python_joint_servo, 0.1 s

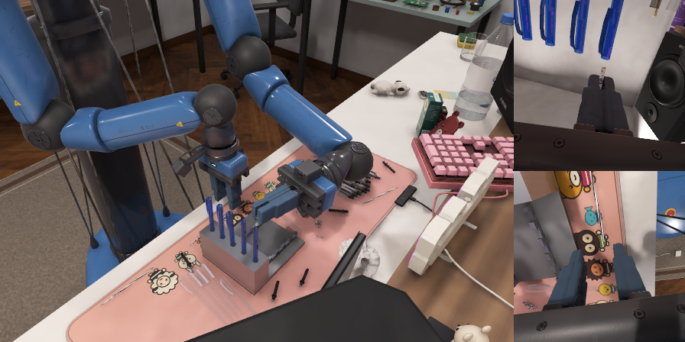R joints -37 0 107 0 -104 -53, 368 1 811, 4 3 -100, -100 1 -4, 32. L joints -9 25 54 92 -92 -101, 528 -79 941, -17 -98 5, 99 -17 0, 4. Torso joints 674. Base. Camera 792 -404 1375, -50 58 -64, 76 65 1
right.servo_j([-0.645, -0.009, 1.870, -0.001, -1.810, -0.916])
right.gripper.move(0.032)
left.servo_j([-0.153, 0.439, 0.934, 1.614, -1.600, -1.768])
left.gripper.move(0.004)
torso.move(0.674)
base.move(0.000, 0.000, 0.000)

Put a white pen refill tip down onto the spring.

right.servo_j([-0.669, 0.021, 1.787, 0.000, -1.804, -0.892])
left.servo_j([-0.153, 0.438, 0.936, 1.613, -1.600, -1.767])
left.gripper.move(0.000)
